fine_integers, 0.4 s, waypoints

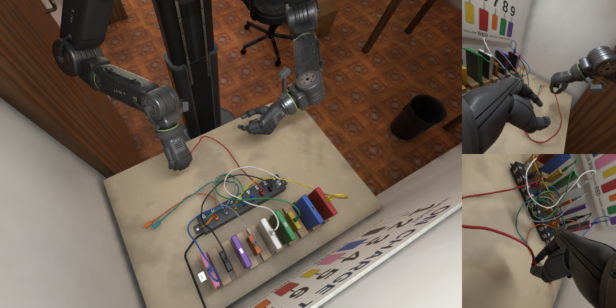R 357 -304 93, -9 -32 -94, 98 11 -13, 0, tips 12 31 104, 13 50 106, 5 38 53, -9 36 47, -18 35 42. L 378 -91 165, -64 -58 -50, -66 75 -2, 12, tips 12 -22 104, 13 -57 105, 5 -37 62, -8 -34 55, -18 -33 50. Base. Camera 671 -340 759, -35 25 -90, 57 82 1
35660,-30376,9346,19476,22311,-4608,0,1216,3137,10391,1302,4997,10569,510,3788,5275,-883,3614,4719,-1837,3490,4243,37787,-9108,16531,7399,-19960,4594,1192,1220,-2214,10446,1287,-5671,10545,512,-3660,6227,-788,-3352,5517,-1751,-3319,5015,0,0,0

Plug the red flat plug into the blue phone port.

36329,-24575,11377,18873,25685,-1296,0,1524,5196,9505,1698,2950,9688,505,3739,5286,-900,3635,4713,-1783,3414,4323,37758,-9037,16529,7497,-19945,4641,1179,1242,-2261,10444,1190,-5662,10543,571,-3697,6086,-792,-3352,5515,-1733,-3321,5028,5,21,5
